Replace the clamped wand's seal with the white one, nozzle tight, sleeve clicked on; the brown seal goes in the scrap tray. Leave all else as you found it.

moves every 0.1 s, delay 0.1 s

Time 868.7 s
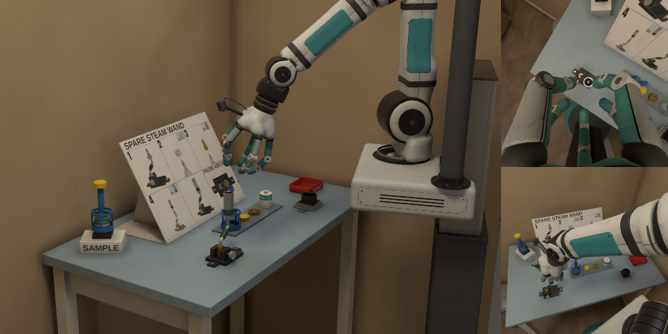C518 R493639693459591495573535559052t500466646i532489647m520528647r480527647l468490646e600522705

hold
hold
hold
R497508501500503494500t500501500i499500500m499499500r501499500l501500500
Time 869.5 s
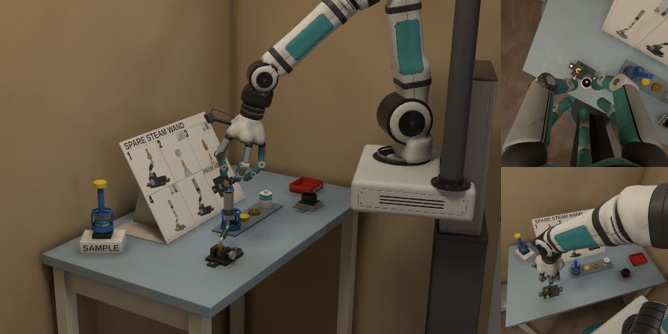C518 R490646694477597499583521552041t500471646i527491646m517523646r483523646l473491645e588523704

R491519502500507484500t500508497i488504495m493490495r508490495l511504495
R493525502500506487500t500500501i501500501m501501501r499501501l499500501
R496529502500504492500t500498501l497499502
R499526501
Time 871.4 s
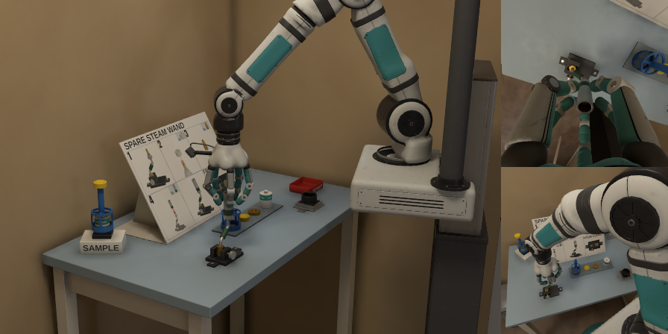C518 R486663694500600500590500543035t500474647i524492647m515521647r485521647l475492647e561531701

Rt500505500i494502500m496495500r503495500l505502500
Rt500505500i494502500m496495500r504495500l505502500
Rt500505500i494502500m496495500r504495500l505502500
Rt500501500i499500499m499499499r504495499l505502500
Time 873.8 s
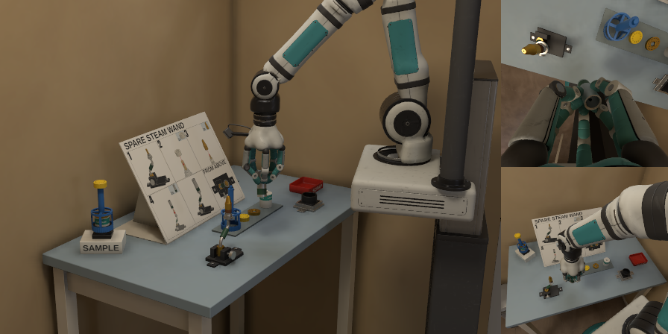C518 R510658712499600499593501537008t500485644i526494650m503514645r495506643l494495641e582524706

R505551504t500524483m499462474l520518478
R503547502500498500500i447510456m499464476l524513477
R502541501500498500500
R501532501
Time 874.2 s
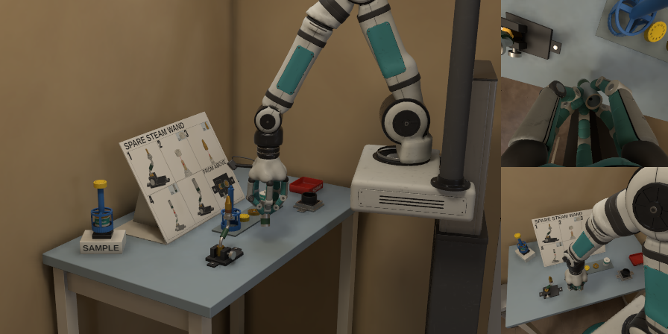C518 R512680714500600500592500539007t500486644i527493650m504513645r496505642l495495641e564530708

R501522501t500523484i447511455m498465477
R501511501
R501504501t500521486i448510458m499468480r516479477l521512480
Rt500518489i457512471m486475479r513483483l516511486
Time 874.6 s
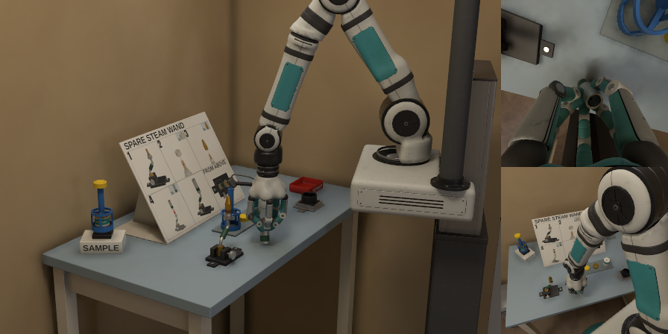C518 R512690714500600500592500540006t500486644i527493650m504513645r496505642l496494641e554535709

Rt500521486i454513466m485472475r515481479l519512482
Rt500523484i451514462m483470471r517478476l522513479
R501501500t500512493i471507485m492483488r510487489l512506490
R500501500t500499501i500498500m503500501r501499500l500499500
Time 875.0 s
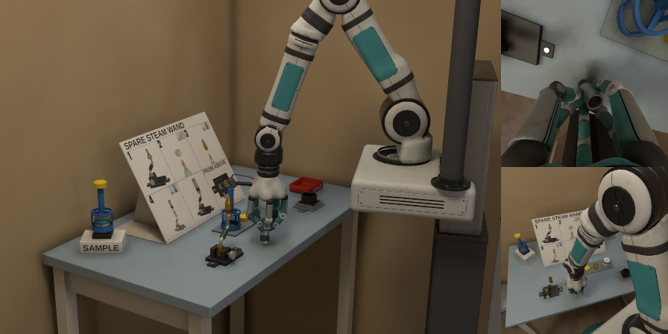C518 R512690714500600500592500540006t500487644i527495650m501513644r495505642l495495641e553535709

R499501500t500498501r501500500
R499500500t500498500i500498500m503500500r501501499l499500500
R498500500t500499500i499498500m502499500r500501499
R499499500t500499499i499499499m502499499l499500499
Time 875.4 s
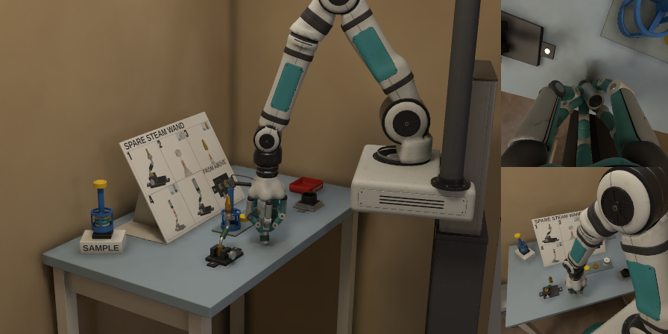C518 R511690714500600500592500540011t500484645i530494651m504516646r495506643l494493641e553535709

R500499500t500496500i502498499m504502500r498504500l495499500
Rt500495501i498498497m507504500r494509502l489499503
Ri495499496m507504501r493510503l488499505
Rt500497501i494500497m506502501r494509503l489500504
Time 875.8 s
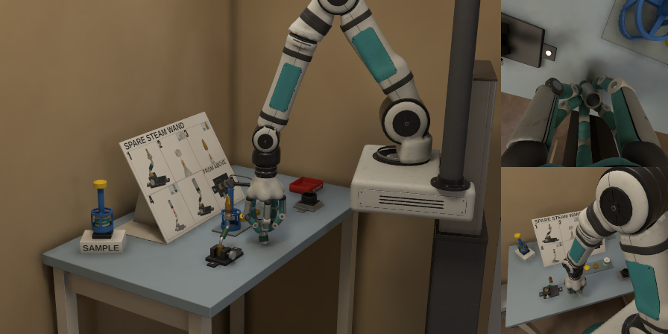C518 R511690713500600500592500540018t500480645i530492650m508517646r493510643l490493641e553535709

Rt500498501i495501498l493500503
Rr498503501l495500501
Rt500496500i501500499m503503500r497504501l494499501
Rt500494500i503499500m504505500r496505501l494498501
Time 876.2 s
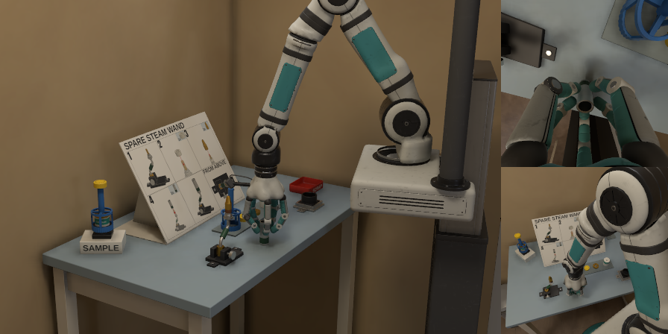C518 R511690713500600500592500540030t500477646i524492647m513519646r487518646l479493646e553535709

hold
Rl497499500
hold
Rl499500500
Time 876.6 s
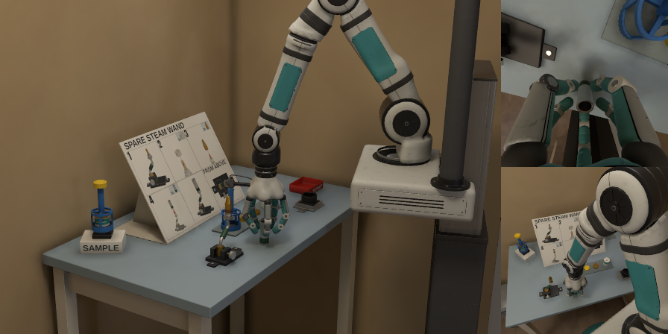C518 R511690713500600500592500540041t500471646i527491647m517524646r483523647l473491647e553535709

R501495501500499500500
R501488501
R501477500
R501466500500502500500
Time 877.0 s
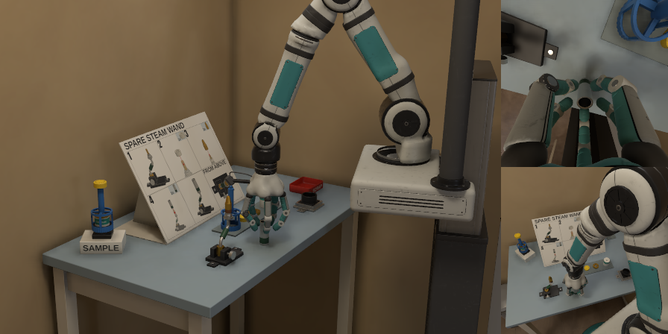C518 R511687713500600500591500541042t500471646i527491647m517524646r483523647l473491647e555534709

R500457500500504500500
R498450499500505500500
R493447495499505500500
R487449490499505500500
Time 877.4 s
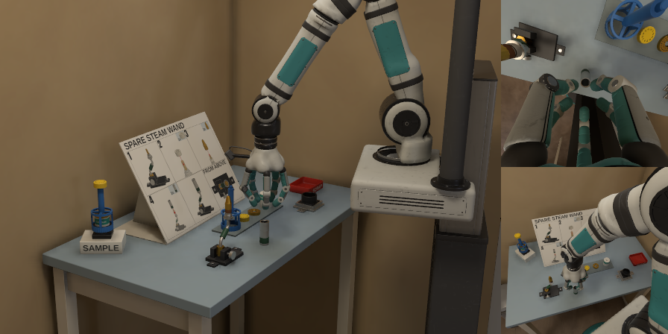C518 R510668713500600500594500535042t500471646i527491647m517524646r483523647l473491647e571527707

R479458483
R469471475
R462486470
R459499468
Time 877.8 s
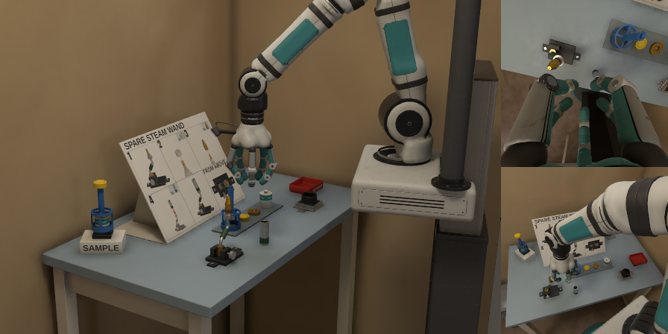C518 R501653706499600500595500532042t500471646i527491647m517524646r483523647l473491647e579525705

R467514474500500500500
R481528485500501500500
R493531494
R500525499499501501500
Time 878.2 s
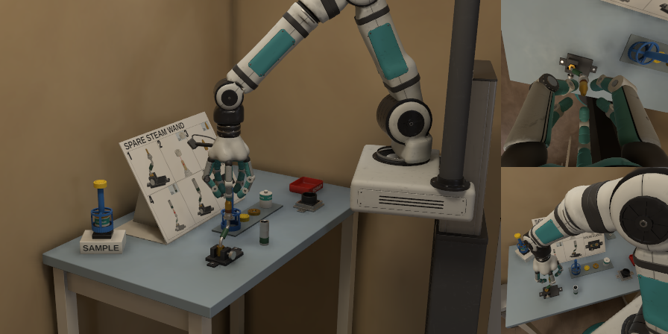C518 R487660695501600501595499531042t500471646i527491647m517524646r483523647l473491647e564529702

R502514501
R502505501
R501501501
hold
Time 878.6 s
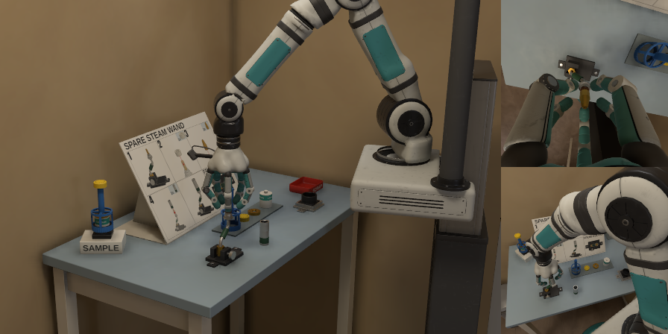C518 R487666694500600500595500531042t500471646i527491647m517524646r483523647l473491647e559532701

R501499501
Rt500503500i496501500m498497500r503497500l503501500
Rt500504500i495501500m498496500r504496500l505502500
Rt500504500i495502500m498496500r504496500
Rt500504500i495502500m497496500r503495500l505502500
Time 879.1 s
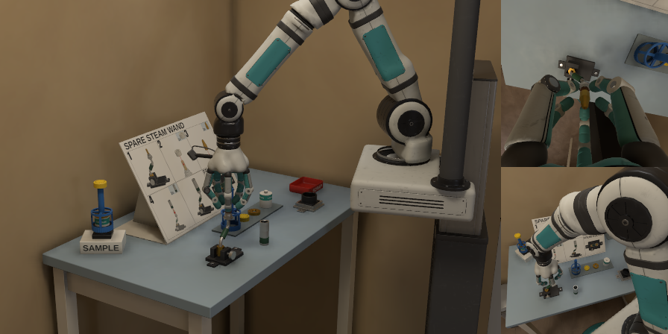C518 R486666694500600500595500531037t500473646i525492647m516522646r485521647l474492647e559532701

Rt500504500i495502500m497496500r503495500l505502500
Rt500504500i495502500m497496500r503495500l505501500
Rt500504500i494502500m497496500r504495500l505502500
Rt500504500i494502500m497496500r504495499l505502500
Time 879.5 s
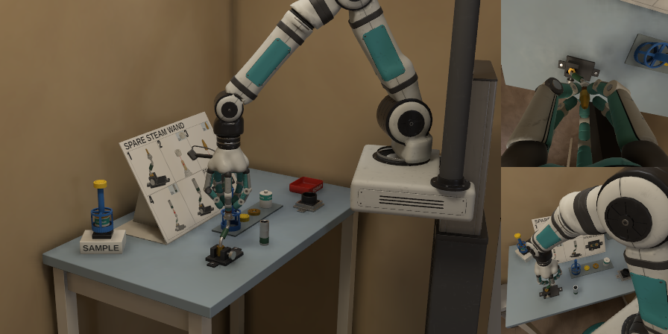C518 R486666694500600500595500531025t500479646i519494647m513517647r489516647l481494647e559532701

Rt500504500i494502499m497496500r504495499l505502500
Rt500505500i494502499m497496500r504495499l506502499
Rt500505500i499500499m497496500r500499500l506502500
Rt500505500m497496500l501500499
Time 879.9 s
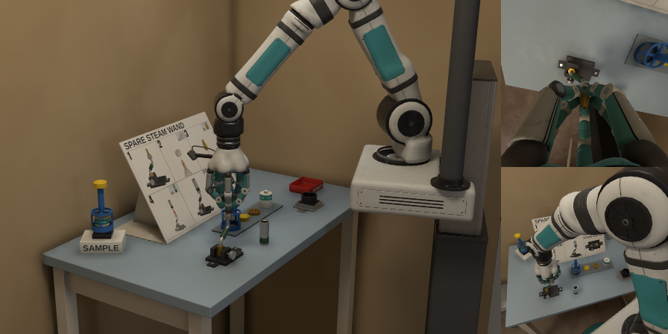C518 R486666694500600500595500531015t500484647i515495648m510513647r492512647l486496647e559532701

Rt500503499i493502497m497496498r504495497l505501497
Rt500509494i483506490m491488491r510486490l515504490
Rt500515490i475508484m486481484r515479484l523507485
Rt500517488i473509481m485479482r516478481l525508482
R501499501500496500500t500517489m486480483r516479482
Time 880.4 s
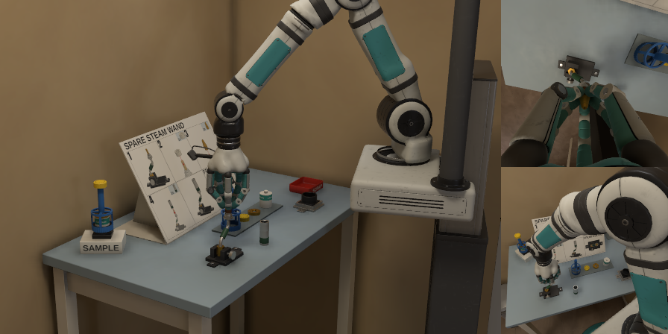C518 R487666694500600500595500531011t500485646i514495647m508511646r492510646l487496646e559532701

R501499501500489500500l524507483
R501498500500480500500t500516490m487480484
R501498500500473501500
R501498500500464501500
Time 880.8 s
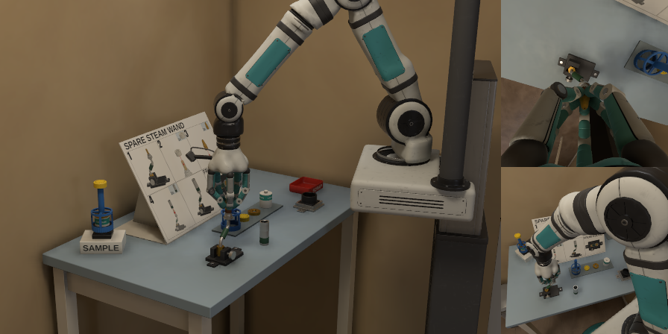C518 R487666694500600500591500541011t500486646i513495647m507511646r493510646l487497646e559532701

R501498500500455500500
R501499500500450500500
R501498500500448500500
R501498500500447500500i475510482l525505483
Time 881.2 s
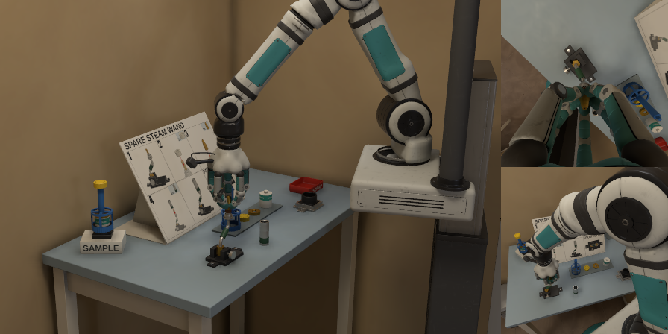C518 R487666695500600500546500589011t500486646i513495647m507511646r493510646l487497646e559532701

R501499500500447500500
R501498500500447500500
R501498500500447500500m488479483r515479483
R501499500500448500500
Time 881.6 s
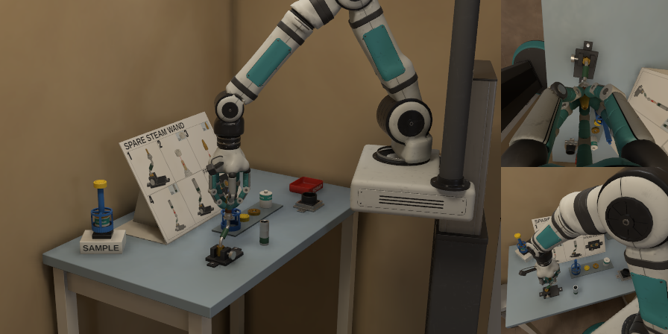C518 R486666695499600500470499595011t500486646i514496647m507511646r492510646l487496646e559532701

R501498500500448500500
R502498500500447499500
R502499500500447499500
R502499500500447500500
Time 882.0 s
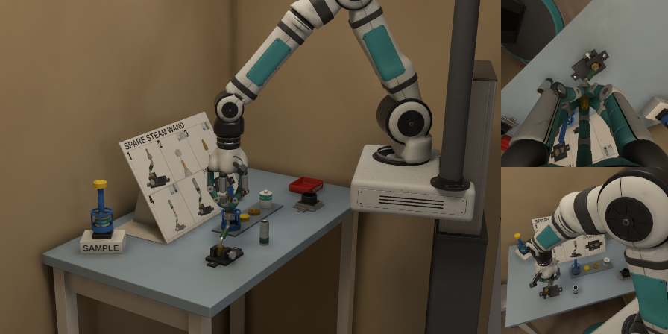C518 R486666695500600500411499546011t500486646i513496647m507511646r492510646l487496646e559532701

R502498500500448500500
R502499500500448500500
R502499500500447499500
R502498500500447499500
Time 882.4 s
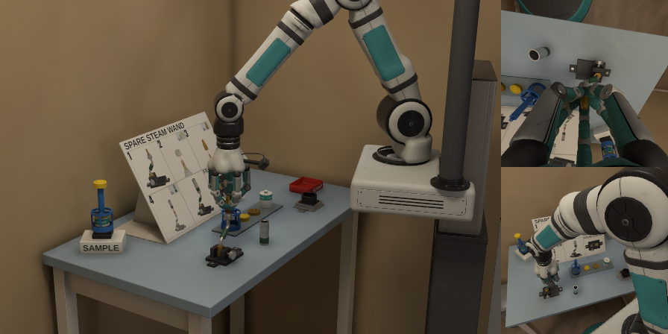C518 R486666695499600500402500480011t500486646i513496647m507511646r492510646l487496646e559532701

R502499500500447500500m489479483r516480482l524506483
R502499500500447500500
R502498501500448500500
R502498501500448500500
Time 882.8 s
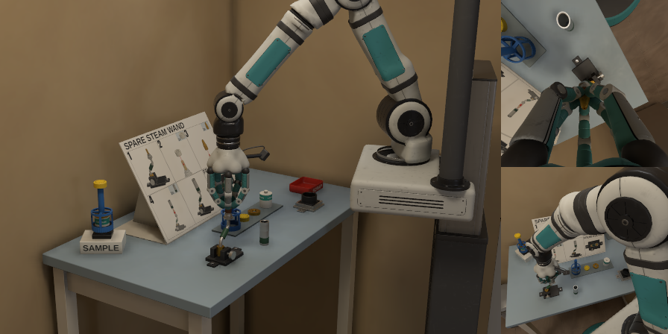C518 R486666694500600500453500412011t500486646i513496647m507511646r492510646l487496646e559532701

R502498501500447500500
R502498501500447500500
R502498501500447500500
R502497501500448500500
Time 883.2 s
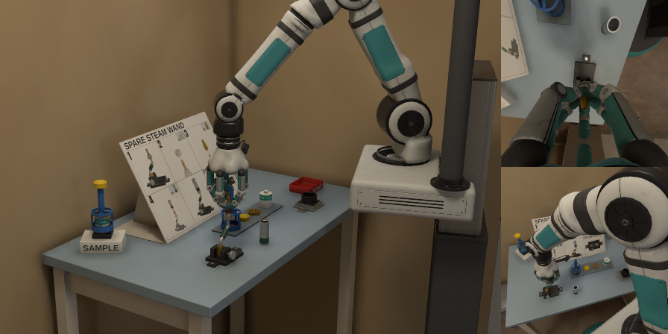C518 R486666694500600500519500402011t500486646i513496647m507511646r492510646l487496646e559532701

R502497501500448500500m489479484r516480483
R501497501500447500500
R501497501500447500500
R501497501500459500500
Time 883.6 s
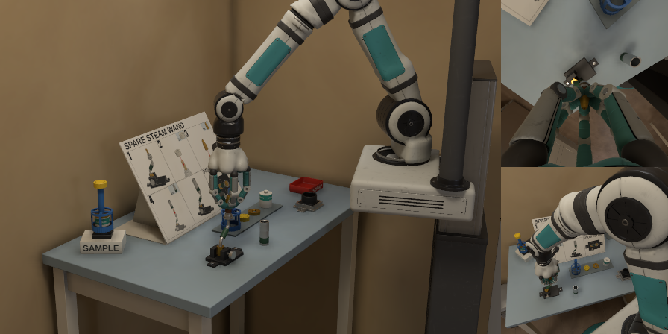C518 R486665694500600500582500443011t500486646i513495647m508511646r492510646l487496646e559532701

R501497501500480501500
hold
hold
R501498501500500500500t500513493i480508488m492484489r512484488l519505488
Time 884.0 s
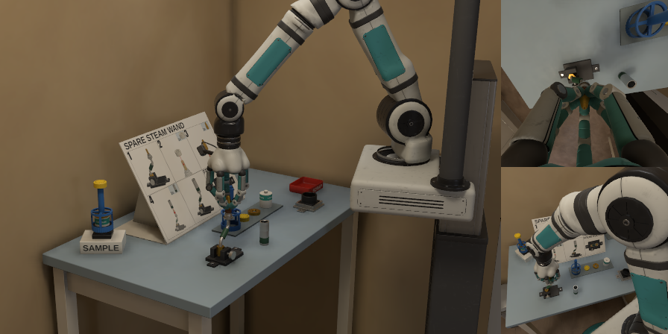C518 R487665694499600500599501487011t500486646i513495647m508511646r493510646l487496646e560531701

R501499501t500504498i493503497m497494497r504494497l507502497
Rt500499500i501500500m500501500r500501500l499500500
R501499501500504500500
R501499501500522500500t500499499m500500499r500500499
R501500501500542500500i500500499m501500499r500500499l500499499
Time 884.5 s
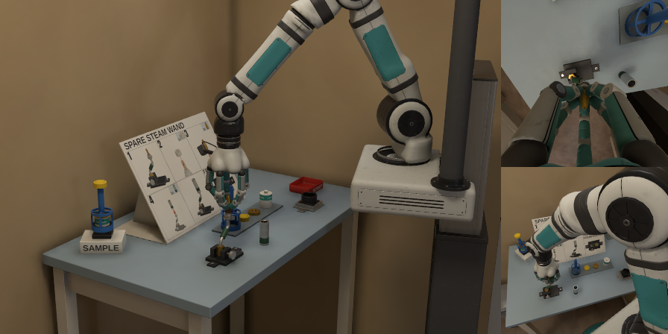C518 R486665694500600500598500481015t500484646i515495648m509513647r491512647l485496647e559531701

R501499501500552500500t500497499i502499499m502502499r498501499l498498499
R501499501500553500500t500496500i503499499r498502499l497498499
R501499501500553500500i503499500r498502500
R501499500500554500500t500500501r499501500l499500500
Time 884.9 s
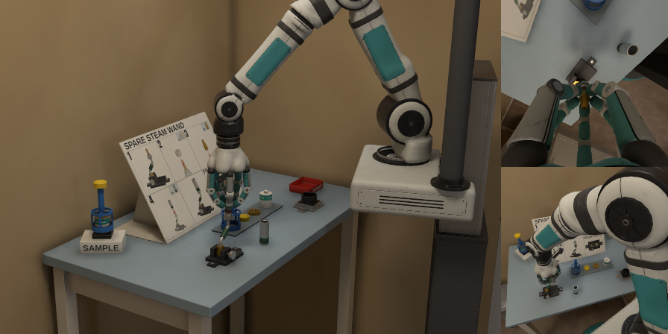C518 R486665695500600500567500426019t500481645i516494646m510514646r490513646l484495646e559532701

R501499500500554500500i502500500r498502500l499499500
R502499501500554501500t500501501m501501501l499499501
R502499501500554501500i501500500
R501499501499553500500t500499500m501501501
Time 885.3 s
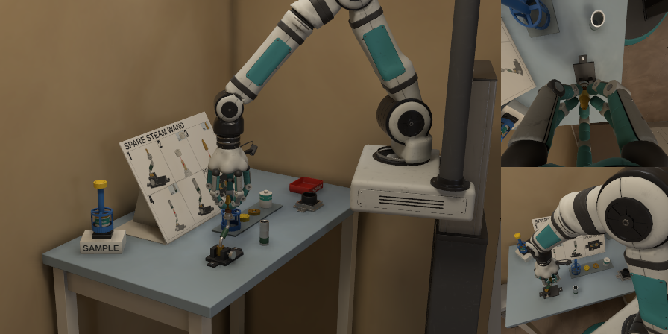C518 R486665695500600500483500401022t500481647i519494646m511515646r488515646l482494646e559532701

R501499500499553500500
R501499501500554500500
R501499501500554500500
R501500501500553500500
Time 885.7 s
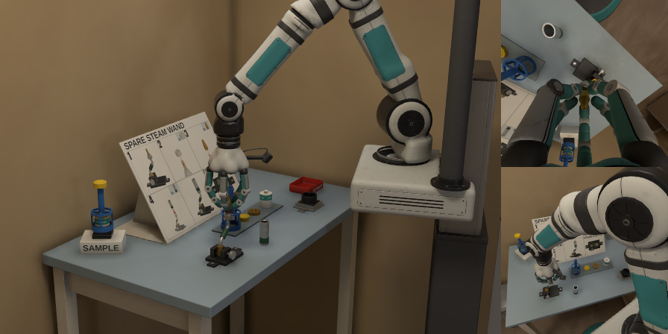C518 R486665694500600500418500443023t500480646i519494647m511516646r488516646l481494647e559532701

R501499500500553500500
R501499500500554500500
R501499501500554501500
R501499501500554501500
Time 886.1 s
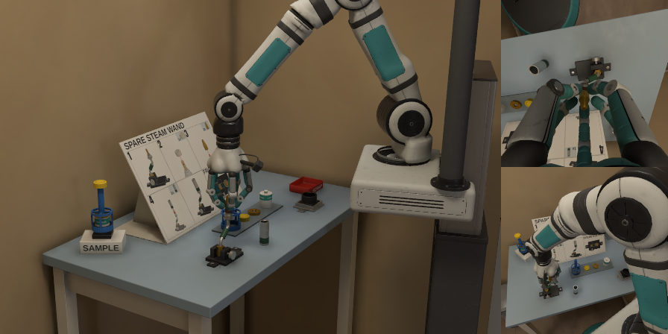C518 R486665694500600500402500518023t500480646i519494647m511516646r488516646l481494647e559532701

R502499501499553500500
R502499501499553500500
R501499501500554500500
R501499500500554500500
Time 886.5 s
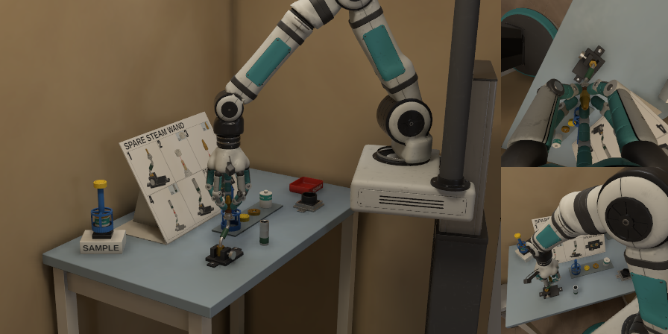C518 R487665694500600500436500577023t500480646i519494647m511516646r488516646l481494647e559532701

R501499500500554500500
R501499501500553501500
R501499501500553501500
R501499501500554500500
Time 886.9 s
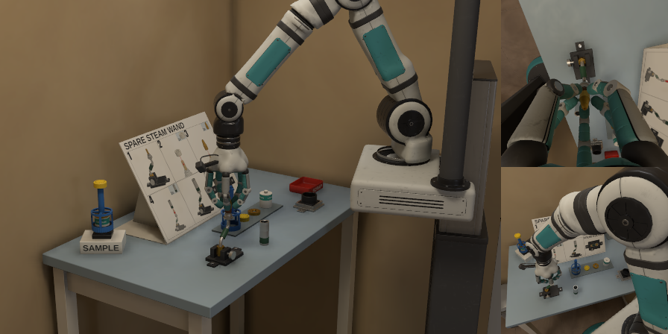C518 R486665694500600500520500598023t500480646i519494647m511516647r488516646l481494647e559532701

R501499501500554500500
R501499501500553500500
R502499500500553500500
R502499500500540500500
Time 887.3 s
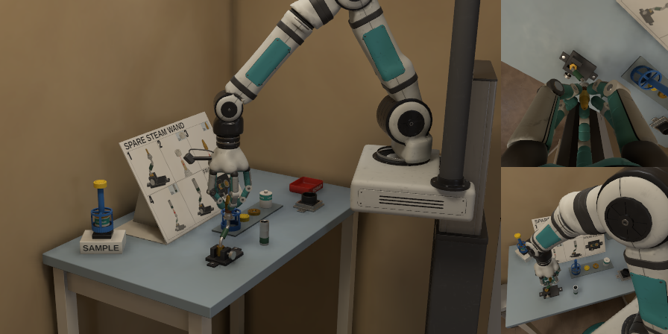C518 R486665695500600500584500554023t500480646i519494647m511516647r488516646l481494647e559532701

R501499501500519501500
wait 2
Rr500501500
Rt500503500i496501500m498497500r502498500l504502500
Rt500505500i495501500m497496500r503497500l505502500
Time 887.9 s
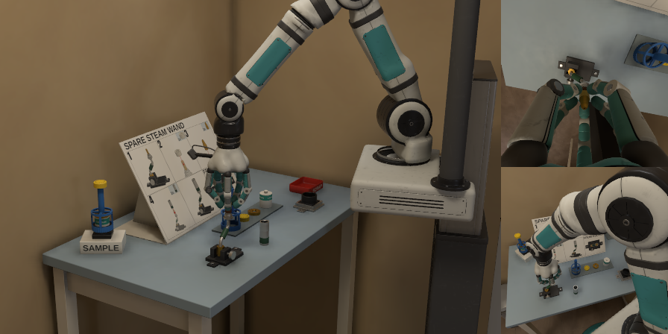C518 R486665695499600500595500530023t500480646i519494647m511516647r488516646l481494647e559532701

Ri495502500l505502500
Rt500505500i495502500m497496500r503496500l506502500
Rt500501500i495502500m499500500r502496500l501500499
Rt500499500i499500499r503496500l501500499
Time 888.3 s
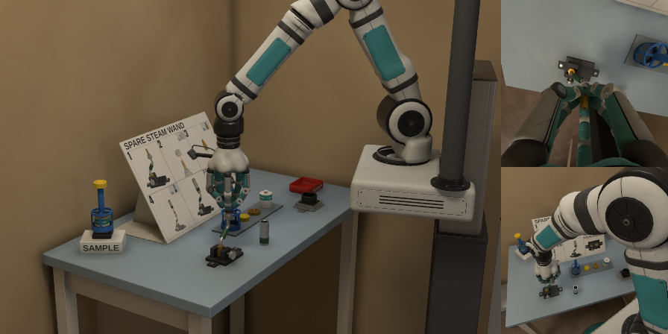C518 R486665695499600500595500530015t500485647i515495647m509513647r491513647l485495648e559532701

Rt500505498i493502496m495494496r503495497l508502496
Rt500511494i485505491m491486491r508489492l517505491
Rt500517490i478508485m487481485r512483485l524508485
Ri478508484m487481485r513483485l524508484
R501499500500486500500r512483486
R501498500500465500500i478507485l523506485
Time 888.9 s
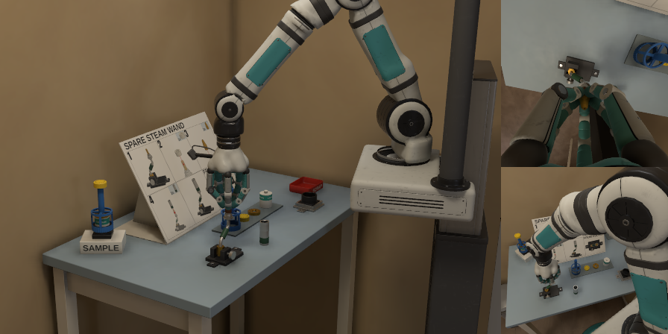C518 R486666695500600500595500530011t500486646i513496646m508511646r492511646l487497647e559532701

R501498501500451500500
R501499501500447500500l523505485
R501498500500446500500
R501498500500446500500
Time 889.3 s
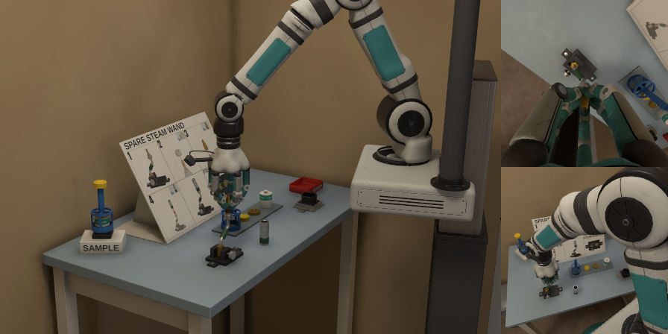C518 R486666695500600500559500581011t500486646i513495646m507512646r492511646l487497647e559532701

R501499500500446500500
R501498500500447500500i479508486m489480486
R501498501500447500500
R501499501500446500500
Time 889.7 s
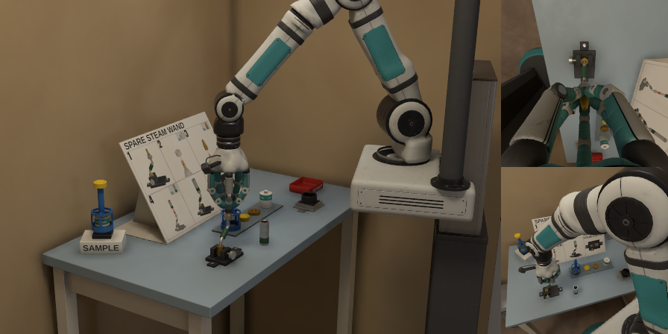C518 R486665694500600500493500600011t500486646i513495646m507512646r492511646l487496647e559532701

R501498500500446500500
R501498500500446500500
R501499500500446500500
R502499500500446500500
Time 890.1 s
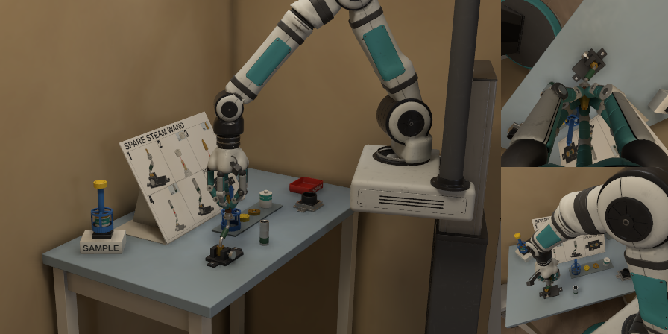C518 R486665694500600500418500557011t500486646i513496646m508511646r492511646l487496647e559532701

R502498500500447500500
R501499500500447500500
R501499500500446500500
R502498500500446500500
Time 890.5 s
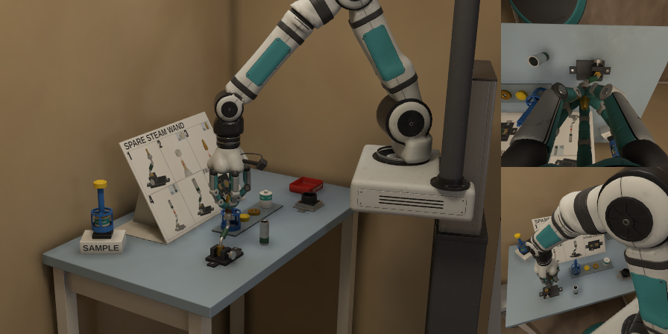C518 R486665694500600500402500482011t500486646i513496646m508511646r492511646l487496647e559532701

R502499501500446500500
R501499501500446500500
R501499500500447500500r513484487l523504485
R501498500500447500500
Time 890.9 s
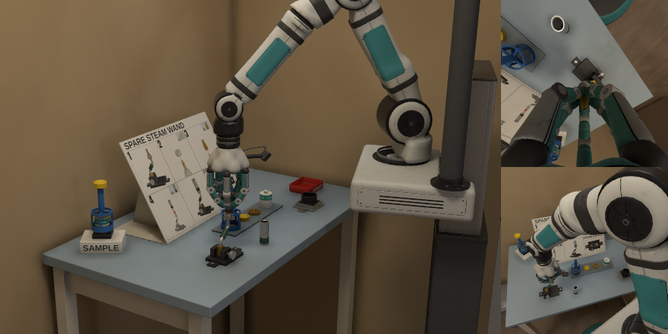C518 R486665694500600500445500417011t500486646i513496646m508511646r492511646l487496647e559532701

R502498500500446500500
R502498500500446500500
R501498501500446500500
R501498501500446500500
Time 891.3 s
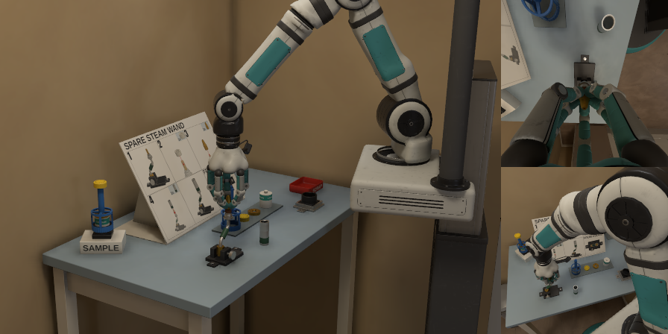C518 R486665694500600500511500401011t500486646i513496646m508511646r492511646l487496647e559532701

R502497501500447500500
R501497500500447500500
R501497500499446500500
R501497501499452500500
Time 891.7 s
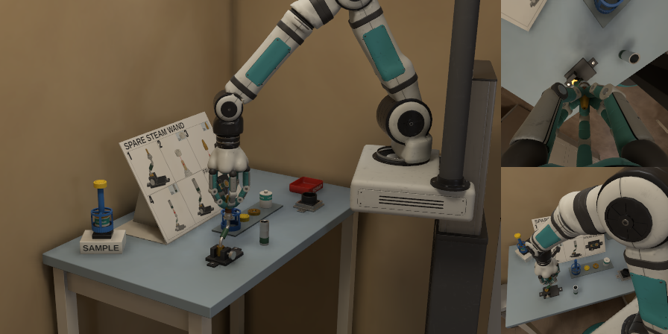C518 R486665694500600501584500446011t500486646i513496647m508511646r492511646l487496647e559532701

R501497501500473501500
R501497500500491501500
hold
hold
